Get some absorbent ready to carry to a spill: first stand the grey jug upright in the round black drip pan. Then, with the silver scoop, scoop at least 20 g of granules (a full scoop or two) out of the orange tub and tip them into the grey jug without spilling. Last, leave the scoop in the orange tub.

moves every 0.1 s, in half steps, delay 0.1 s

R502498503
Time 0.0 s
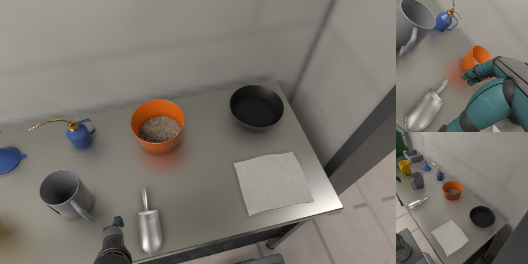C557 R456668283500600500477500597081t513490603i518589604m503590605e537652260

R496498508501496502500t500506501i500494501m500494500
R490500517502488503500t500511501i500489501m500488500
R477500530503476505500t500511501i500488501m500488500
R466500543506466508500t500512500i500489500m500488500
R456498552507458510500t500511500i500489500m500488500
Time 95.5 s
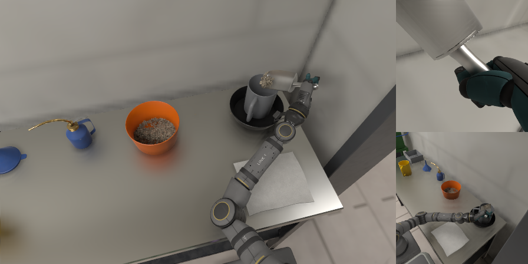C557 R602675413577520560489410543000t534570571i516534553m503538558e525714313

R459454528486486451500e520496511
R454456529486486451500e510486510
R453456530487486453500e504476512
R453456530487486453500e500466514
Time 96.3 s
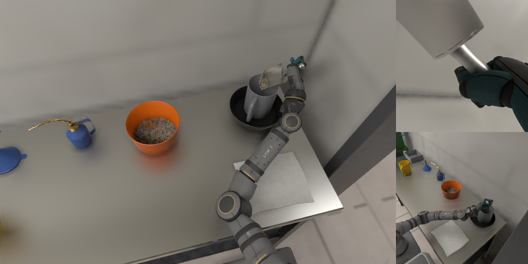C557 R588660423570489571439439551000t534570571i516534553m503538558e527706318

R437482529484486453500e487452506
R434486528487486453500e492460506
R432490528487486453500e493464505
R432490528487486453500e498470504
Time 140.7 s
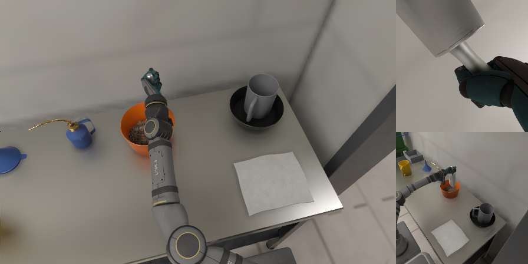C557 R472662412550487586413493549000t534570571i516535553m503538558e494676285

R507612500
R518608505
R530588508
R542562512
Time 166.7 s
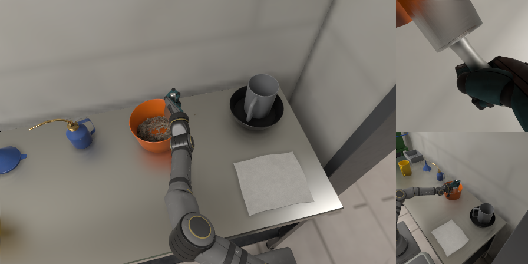C557 R488689417548496588413486547000t535570571i520537556m503536556e497669289

R520534494488498525500
R519534492485498527500
R516534491482496527500
R510530490480496528500
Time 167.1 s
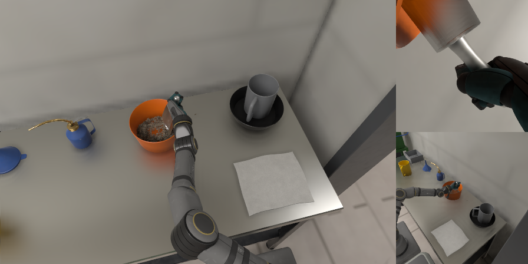C557 R490694416546508589414477546000t535570571i520537556m503536556e499666290

R506532491478496528500
R498534489477502526500
R492532488473508521500
R488528486473516517500
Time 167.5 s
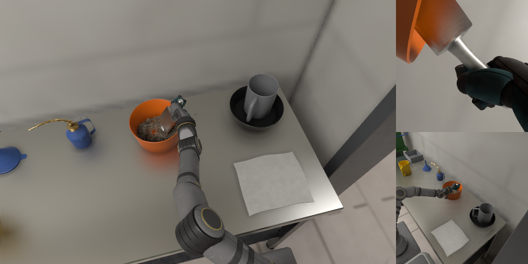C557 R491699414542524588418469548000t535570572i520538556m503536556e502661290

R485526486472520512500
R486524487476520511500
R498526494480524509500
R489520495484520509500
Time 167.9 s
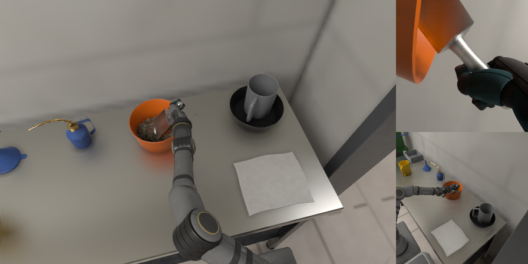C557 R490704412547540579426470560000t535570572i520538556m503536556e500662288

R477512494487514509500
R460506488491510508500
R468504488e490616490
R484506491498506501500e498572497
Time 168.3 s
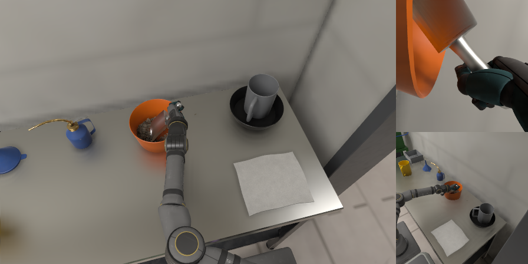C557 R488707412552549570434471569000t535570571i520538556m503536556e492683284

hold
hold
hold
hold
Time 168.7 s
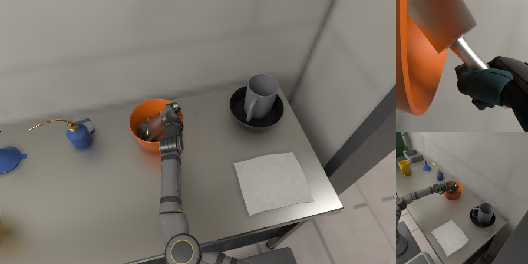C557 R486708410553551568436471571000t535570572i520538556m503536556e492692283

hold
hold
hold
hold
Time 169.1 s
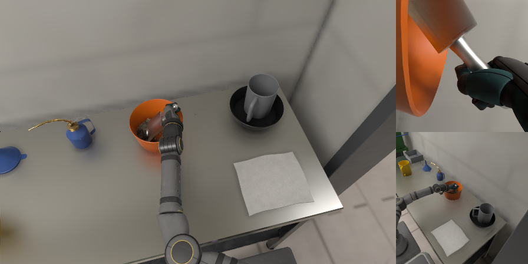C557 R486708410553551568436471571000t535570572i520538556m503536556e492692283

hold
hold
hold
hold
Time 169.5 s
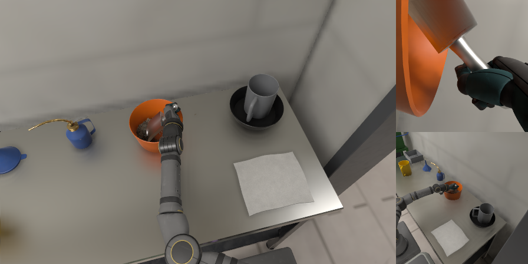C557 R486708410553551568436471571000t535570572i520538556m503536556e492692283

hold
hold
hold
hold
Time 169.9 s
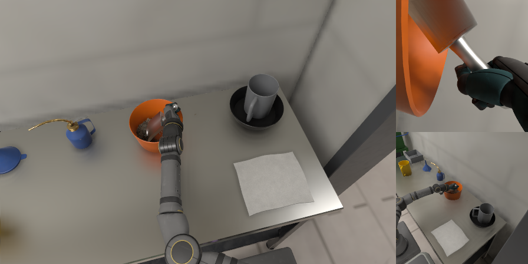C557 R486708410553551568436471571000t535570572i520538556m503536556e492692283

hold
hold
hold
hold
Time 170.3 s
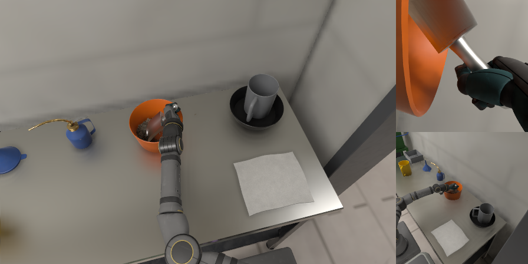C557 R486708410553551568436471571000t535570572i520538556m503536556e492692283

hold
hold
hold
hold
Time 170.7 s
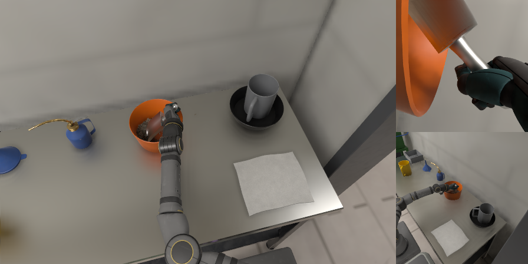C557 R486708410553551568436471571000t535570572i520538556m503536556e492692283

hold
hold
hold
hold
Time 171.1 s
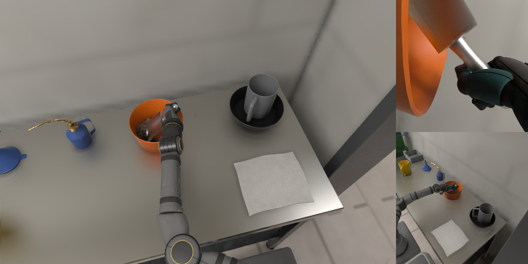C557 R486708410553551568436471571000t535570572i520538556m503536556e492692283

hold
hold
hold
hold
